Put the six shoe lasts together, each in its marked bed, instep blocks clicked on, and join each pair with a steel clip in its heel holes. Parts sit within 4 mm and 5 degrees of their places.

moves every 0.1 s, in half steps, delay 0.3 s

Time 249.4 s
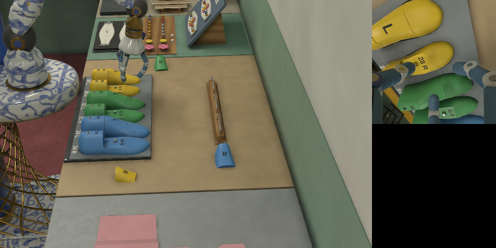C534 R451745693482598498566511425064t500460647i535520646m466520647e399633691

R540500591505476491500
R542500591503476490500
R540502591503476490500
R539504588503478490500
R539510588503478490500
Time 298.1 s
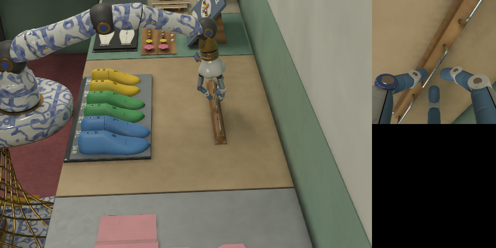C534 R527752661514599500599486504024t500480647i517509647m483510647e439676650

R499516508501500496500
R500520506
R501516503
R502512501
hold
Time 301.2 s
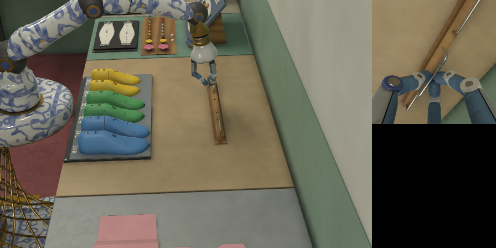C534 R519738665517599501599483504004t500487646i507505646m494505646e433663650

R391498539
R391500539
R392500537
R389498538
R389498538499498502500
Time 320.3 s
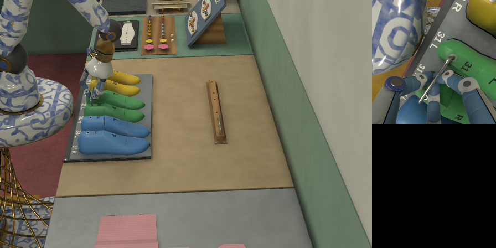C534 R421748658466594501594534504001t500490646i508503647m494503647e390628648

hold
R504500501
R508500501
R508500501
R506500500
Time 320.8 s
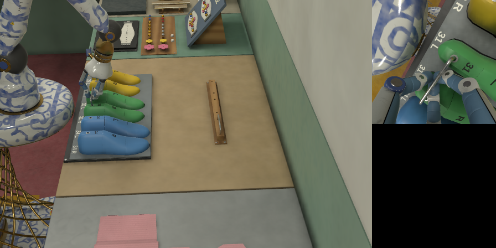C534 R421749658466594501594534504001t500490646i507504647m494503647e390628648

hold
R504500499
hold
hold
hold
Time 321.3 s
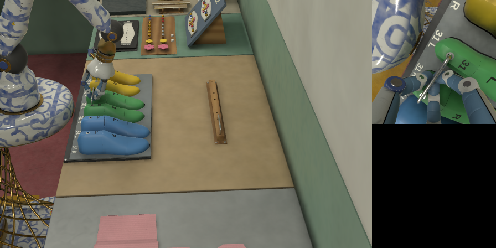C534 R422749658466594501594534504001t500490646i507504647m494503647e391629648

hold
Rt500500501i499500499m501500499
Rt500495501i504503500m495503500
Rt500489501i510507500m489507500
Rt500488500i512508500m487508500
hold
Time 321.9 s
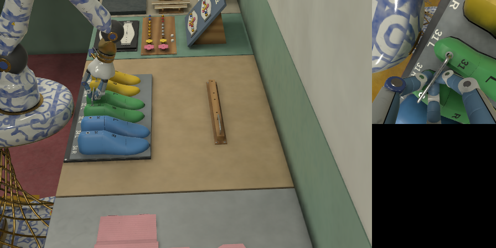C534 R423749658466594501594534504001t500490647i508504647m494503647e392629648

hold
Ri502501500
hold
R502494501
R504488501
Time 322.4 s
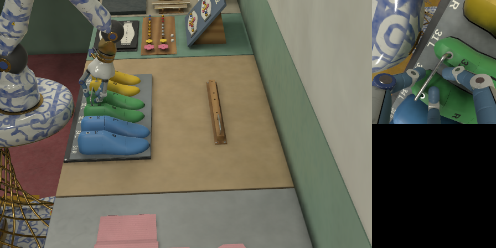C534 R423749658466594501594534504030t500477647i520512647m481511647e392629648

R506476500
R511464499
R520462496
R532472493501500498500
R555482486499500496500
R583488478501500492500
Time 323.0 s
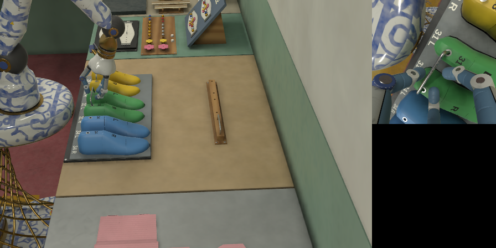C534 R424744658466594501594534504030t500477647i520512647m480511647e389628648

R605494473500500487500e550522480
R617498470499500485500
R622500467499500483500t500502499i498499499m503499499
R625500469500500479500
R626500467501500477500m502499499
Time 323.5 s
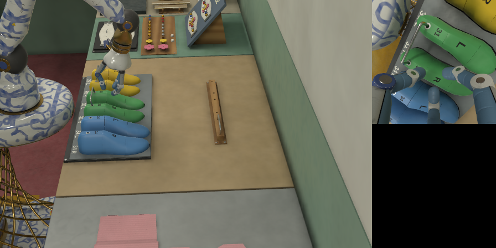C534 R441739654472596501596528504030t500477647i520512647m480511647e395631646

R624500466501500477500
R624502468498500479500
R626502467498500479500
R625502469499500477500
R626502467501500477500
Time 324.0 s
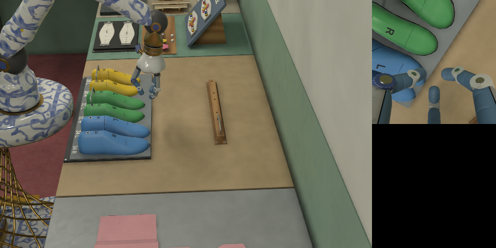C534 R473739645487599501599513504026t500479646i518511646m483510646e410640642

R623504470500500479500
R625512469500500481500
R614528471499500483500
R598548475499500485500
R571558483500500487500
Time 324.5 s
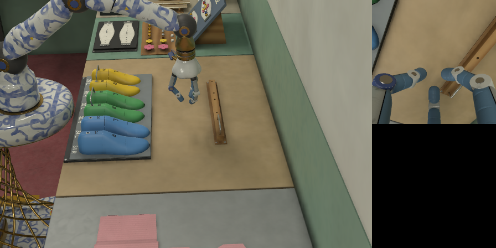C534 R506739636504600501600496504026t500479646i518511646m483510646e426655638

R538554491
R516538497
R504518499499500497500
hold
hold
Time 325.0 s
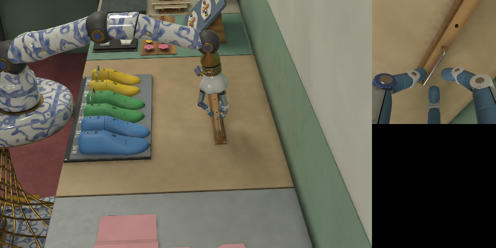C534 R528750630513599501599486504026t500479646i518511646m483510646e439678637

hold
R499496502501500498500
R497492501501500496500
R498492499
R498496499
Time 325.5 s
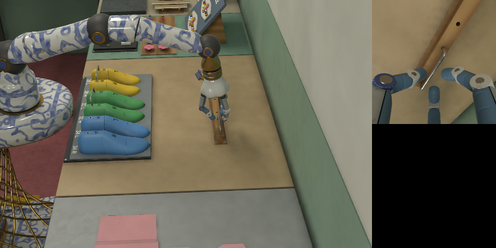C534 R528752630515599501599485504026t500479646i518511646m483510646e439679637

hold
hold
R501508498t500501500i499499500m501499500
R503518497t500502499i498499499m502499499
R503524497
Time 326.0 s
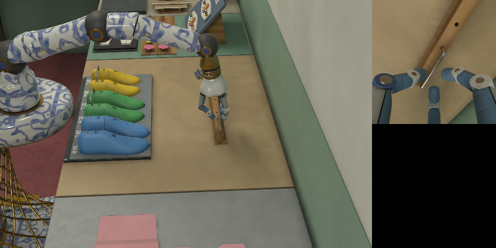C534 R528751630516599501599484504026t500479646i518511646m483510646e438676636

R503522499i498499500m502499500
R502512501t500501500i499499500m501499500
hold
hold
Rt500502501i499499501m500500501
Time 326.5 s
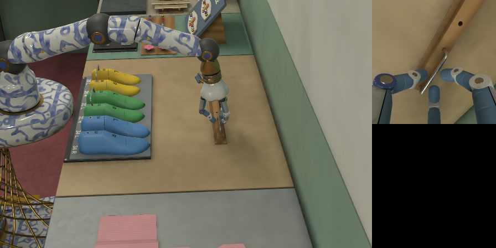C534 R529755630516599501599484504022t500481645i516510645m484509645e439679636

Ri498499501m502499501
Rt500503501
Rt500504500i497498500m504498500
Rt500504500i496498500m504498500
Rt500504500i496498500m504498500
Rt500504500i496498500m504497500
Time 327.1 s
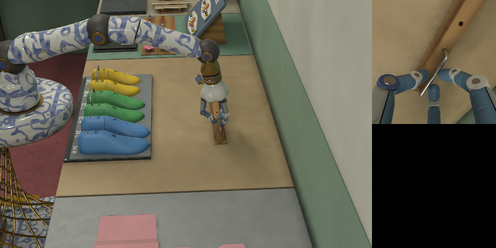C534 R529756630516599501599484504018t500483646i515508646m486508647e439679636

Rt500504500i496498500m504497500
Rt500499500i496497500m505497500
Ri496497500m505497500
Ri495497499m505496499
Rt500502499i498499499m502498498
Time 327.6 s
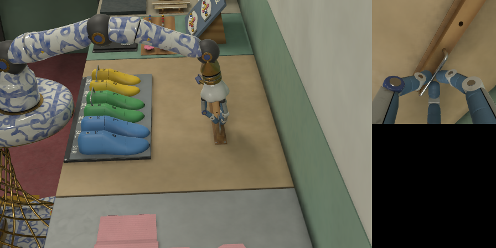C534 R529756630516599501599484504007t500488647i510506647m490506647e439679636

Rt500505498i497498497m504497496
Rm504497497
Ri497498498
hold
hold
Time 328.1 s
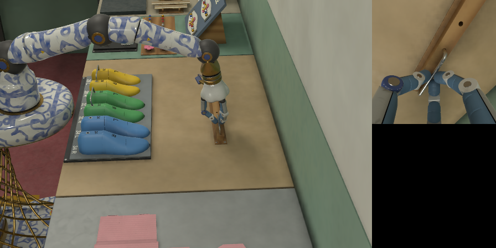C534 R529756630516599501599484504004t500486647i507504647m493504647e439679636

R500480500
R498458499
R492430499
R482414496t500501500
R456414492t500500501i499500500m502500500
R430426488t500503501i496499501m503499500
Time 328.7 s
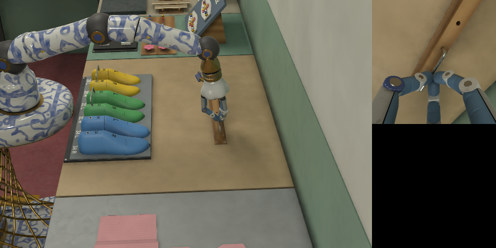C534 R529752630516599501599484504001t500490646i507503646m494503646e439677636

R410450486499498502500t500504501
R400472485t500505500
R394488485t500502499i496498498m505498498
R408494485t500505497i493496496m507496496
R450498492
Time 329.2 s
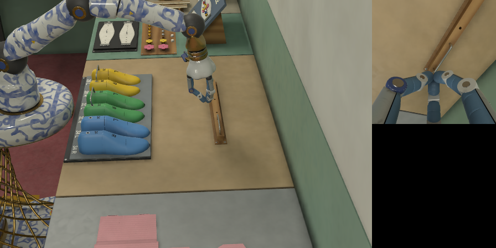C534 R515733628517599501598483504000t500491647i507503648m494503648e426656635

Rt500505498
R500502500
hold
hold
R510494501t500502498i496498497m504498497
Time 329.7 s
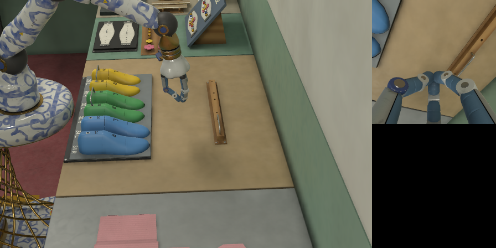C534 R498732625516599501599484505000t500492647i506503648m494503648e412642634

R526486504501500498500t500496499i503502498m497502498
R554484509499500496500t500490500i510506499m490506499
R584490514500500494500t500489500i511507499m489506499
R601512518501500492500i508505500
R602542516502502488500
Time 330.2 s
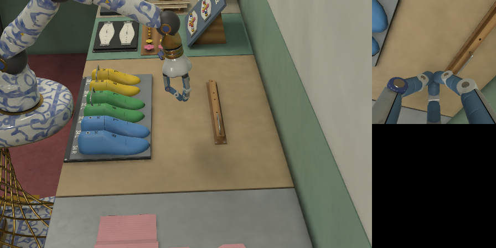C534 R500730626516599501599484504000t500491647i507503647m493504647e414644634

R582572513502502488500
R550592508499500489500
R524586503499500491500
R508566501500500494500
R502540501
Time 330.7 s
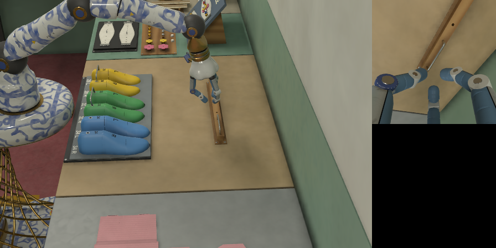C534 R523737629523597502597477503023t500480647i517509646m483509646e430661635

hold
hold
R500500500
R503510499
R506518500
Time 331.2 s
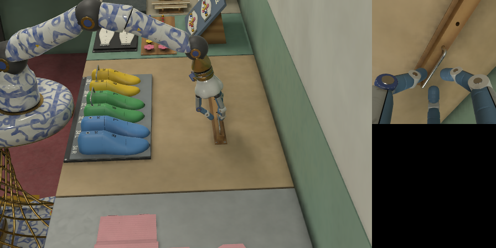C534 R526751630526596501596474504024t500480647i517510646m482510646e433666635

R508522501501500498500
R506520502
R502512501
hold
hold
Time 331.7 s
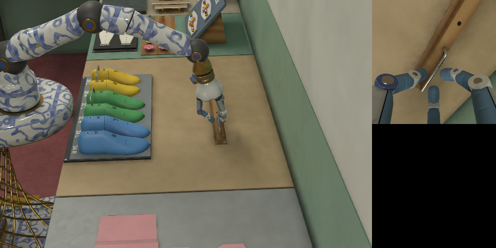C534 R528754630527596501596473504024t500480647i517510646m482510646e434668635

Rt500503500i498499500m502500500
Rt500505500i496498500m504498500
Rt500505500
Rt500505500i496498500m504498500
Rt500505500i496498500m504498500
Rt500505500i496498500m504498500
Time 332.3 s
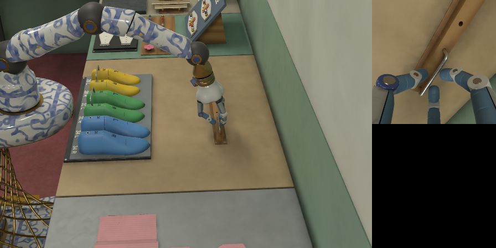C534 R528756630527596502596473504020t500482647i515509646m484509646e435669635

Rt500505500i496498500m504498500
Rt500500499i496497500m504498500
Rt500499499i495496500m504497500
Rm504497500
Ri495496499m504497500
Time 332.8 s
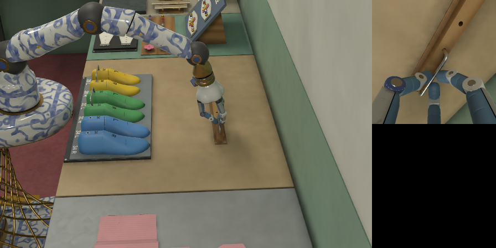C534 R528756630527596502596473504008t500489647i510507647m489507647e435669635

Ri498498498m501498499
Rt500504499i495496497m504497497
hold
R500500500
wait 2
R500484500
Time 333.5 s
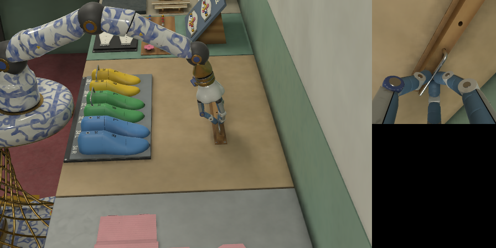C534 R528756630527596502596473504003t500487647i506505647m493505647e435669635

R500468500
R500456500
R500456500t500502499
R500472500t500502501i498499500m502500501
Rt500504501m504499501
Rt500505500m504499500
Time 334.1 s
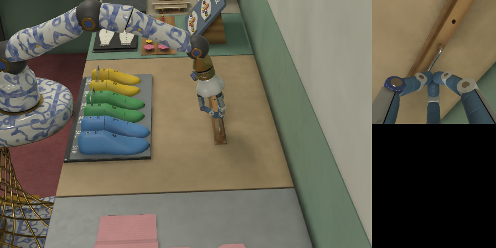C534 R528749630527596502596472504000t500490646i506503647m493503646e434667635

Rt500503499i496498498m504499498
R500498500t500505497i493496496m507497496
R500500500
hold
hold
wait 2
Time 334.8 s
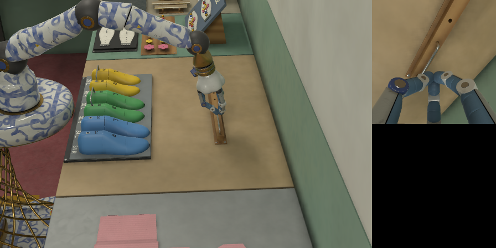C534 R528747630527596502596473504000t500492647i506503648m494504648e433666635

hold
hold
Rm506497497
Ri494496497
Rm505497497
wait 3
Ri495497497m505497497
hold
B500502500
B500509500
B499520500
B499530500
B498539500
B498546500
B498551500
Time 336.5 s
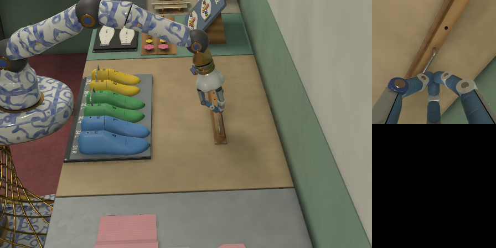C534 R528747635527596502596473504000t500492647i506503648m493503647e433666639

B498554500
B498555500
B498554500
Ri496497497 B498550500
Rm504497497 B498546500
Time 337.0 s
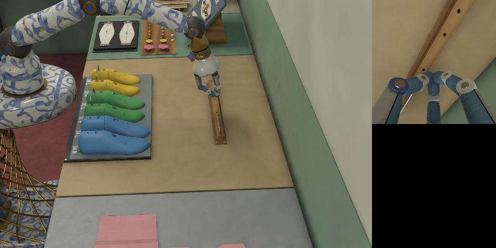C534 R525747660527596502596473504000t500492647i506503648m493503647e431666663

B499538500
B499529500
B499518500
hold
hold
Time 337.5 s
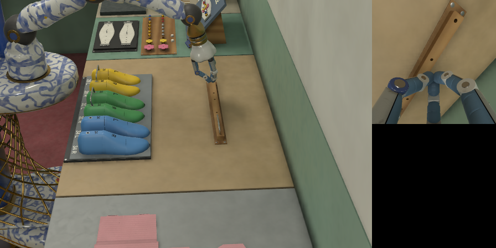C534 R524747684527596501596473504000t500492647i506503647m493503647e429666688

hold
hold
hold
R497478497
R490456493
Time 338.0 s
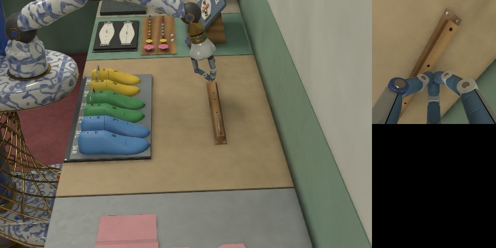C534 R523747687527596502596473504000t500492647i506503647m493503647e428666692

R469436478
R448434460499500502500
R428446443
R416468433499500504500
R409486429
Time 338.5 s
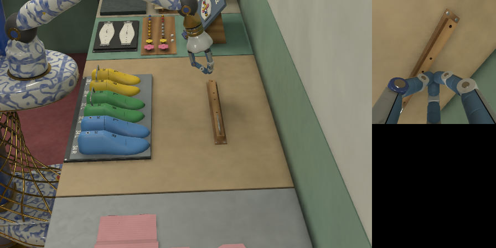C534 R519738684528596501596472504000t500492647i506503647m493503647e425661692

R405496428499500504500
R405498430
R407498430501500504500
R409500429
R407500429499500504500
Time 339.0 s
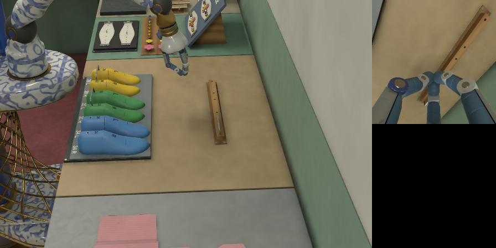C534 R496732667526596500596474504000t500492647i506503647m493503647e408645685

R407500429498500506500t500504498
R407498430
R407500429
R407498429499500504500
R409500429
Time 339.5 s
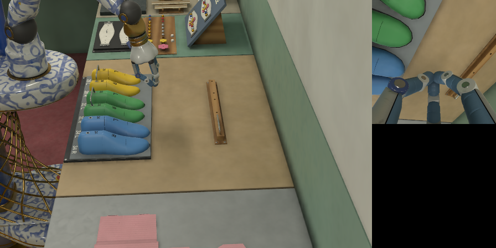C534 R472732649524597500597476504000t500492647i506503647m493503647e393636681

R407500429499500504500
R407500429499500504500
R407500430
R411504432
R414508435499500502500
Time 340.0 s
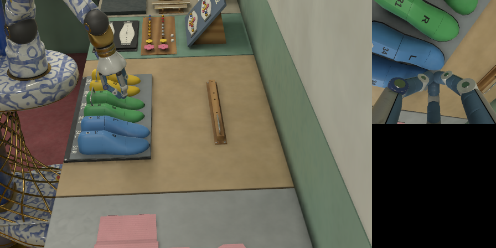C534 R447732631522598500597478504000t500492647i506503647m493503647e381632678

R434516452
R457518470
R481512486
hold
hold
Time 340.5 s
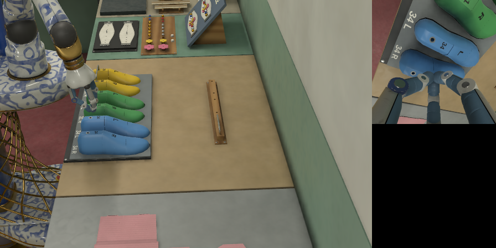C534 R427734616521598499598479505000t500492647i506503647m493503647e374632673

hold
R518492504t500502499i497498498m503498498
R538486506t500496499i504502499m497501499
R570486512501502498500t500490499i511506499m490505499
R598490516501500496500t500489500i513507500m488507500
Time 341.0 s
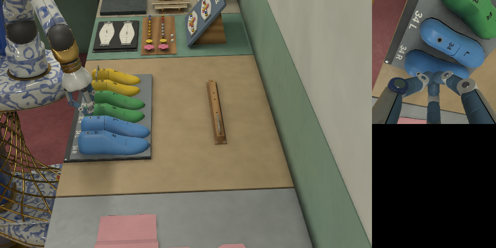C534 R425735615521598499598479505000t500492647i506503647m493503647e373633672

R617496521500500494500i510505500
R625500523500500494500i505503500m495503500
R625500523501500492500i501501500m499501500
R627500522501500492500
R627502522501502490500
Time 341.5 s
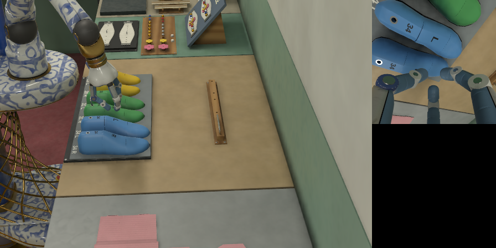C534 R448733618523597500597477504024t500481647i518509646m482509646e381636670

R627502522501502490500i499500500
R627502522501500490500m501500500
R627502522501500492500
R626502521501500492500
R624506520501500490500
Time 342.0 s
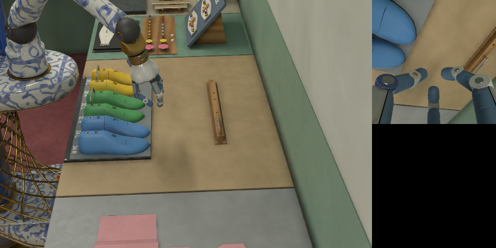C534 R481733623529596501596471503025t500480647i518510646m482510646e398646667

R624520520501500490500
R616538518501500492500
R590564514498502493500
R560582509498502493500
R532572504500500494500
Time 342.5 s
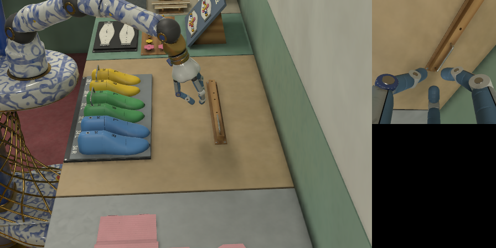C534 R514735629534594502594466503024t500480647i518510646m483510646e419668666

R515552499
R505526497
hold
R501500498
hold
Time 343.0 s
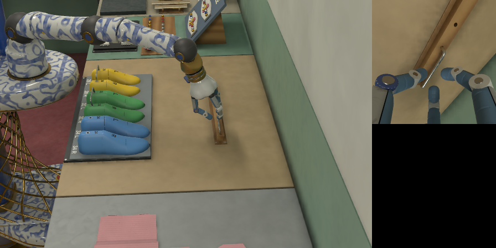C534 R525751630537593502593463503024t500480647i518510646m483510646e429693667

hold
R506508495501500498500
R509516497501500496500e513566500
R507516498e510554501
Re504520499
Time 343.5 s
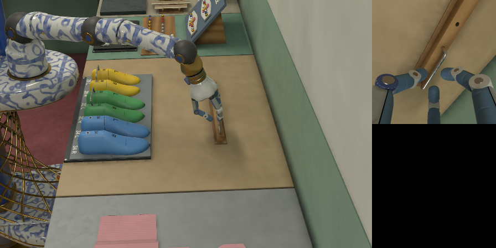C534 R525752630538592502592462503024t500480647i518510646m483510646e430694667

hold
hold
hold
hold
Rt500498499i501501500m498501500
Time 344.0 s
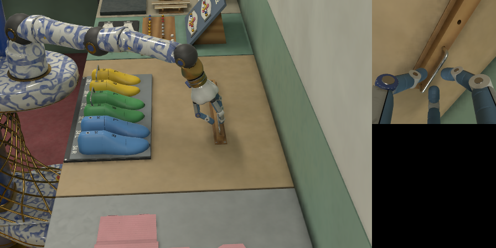C534 R527754629539592502592461503024t500480647i518510646m483510646e431703667

hold
R500496500t500498500e500484500
R497488501e495456494
R492480499e490436493
R489472501e487440496
R490474499e492458499
hold
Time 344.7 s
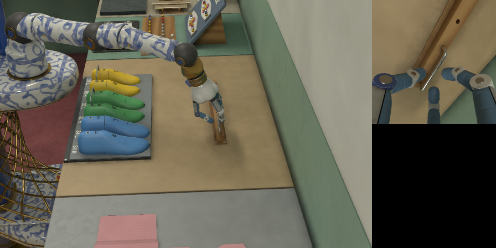C534 R526753630539592503592461503028t500478647i519511646m481511646e430699667

hold
hold
hold
B500498500
B500491500
B500481500
